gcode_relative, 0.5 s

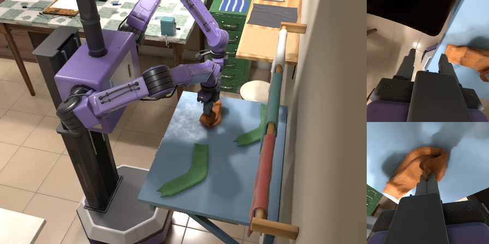R 429 151 834, 0 0 -100, -43 -90 0, 5. L 430 358 862, 3 1 -100, 21 -98 0, 51. Base. Camera 648 -963 1865, -21 69 -70, 97 26 -3

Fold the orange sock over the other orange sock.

T1 G91 G1 X3.4 Y8.0 Z-17.8 A-0.2 B0.1 C2.6 S2.6
